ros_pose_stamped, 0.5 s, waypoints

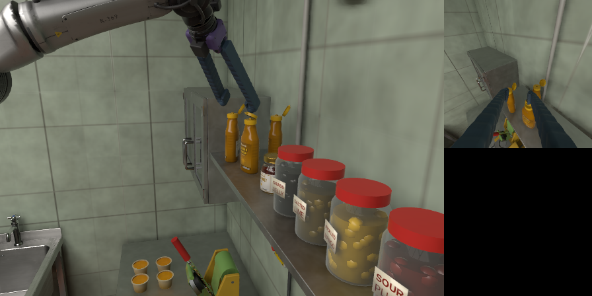R 797 281 1843, 45 65 -61, 73 -66 -16, 72. Camera 529 -653 1945, 22 94 -25, 97 -23 0
pose: {position: {x: 0.7970, y: 0.2814, z: 1.8429}, orientation: {x: -0.834, y: -0.331, z: -0.369, w: 0.244}}
gripper: {position: 0.0723}

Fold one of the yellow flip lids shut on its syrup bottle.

pose: {position: {x: 0.7937, y: 0.2827, z: 1.8278}, orientation: {x: -0.834, y: -0.332, z: -0.368, w: 0.244}}
